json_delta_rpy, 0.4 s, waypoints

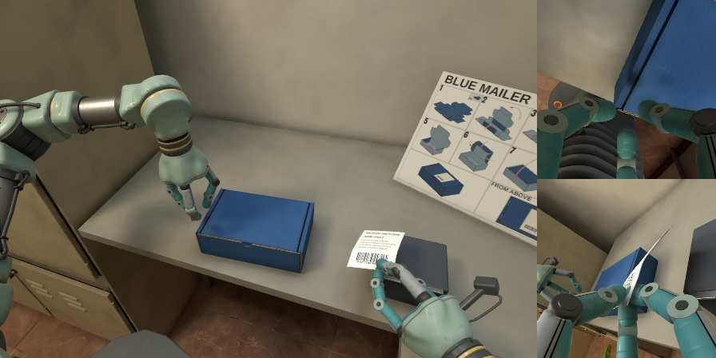R 515 -189 142, 55 83 -12, 5 -18 -98, 0, tips 0 -9 147, 7 4 146, -5 4 145. L 463 193 124, 0 -8 -100, 96 -28 2, 24, tips 0 21 145, 17 -10 145, -17 -10 145. Base. Camera 157 -238 615, 61 47 -64, 58 -81 -5

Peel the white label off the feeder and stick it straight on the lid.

{"right": {"position": {"x": -2.2, "y": 87.8, "z": 0.7}, "rotation": {"roll": -10.9, "pitch": -3.0, "yaw": 1.3}, "thumb": {"thumb_x": 0.0, "thumb_y": 4.1, "thumb_z": -2.0}, "index": {"index_x": -5.0, "index_y": -3.1, "index_z": -3.1}, "middle": {"middle_x": 3.4, "middle_y": -3.4, "middle_z": -2.3}}, "left": {"position": {"x": 32.3, "y": 11.3, "z": 2.9}, "rotation": {"roll": -2.2, "pitch": 1.6, "yaw": 13.8}, "grip": 0.15, "thumb": {"thumb_x": 0.0, "thumb_y": -0.9, "thumb_z": 0.7}, "index": {"index_x": 0.6, "index_y": 0.0, "index_z": 1.1}, "middle": {"middle_x": 0.4, "middle_y": 0.0, "middle_z": 1.1}}, "base": {"forward": -0.1, "left": 0.1, "turn_left": 0.0}}
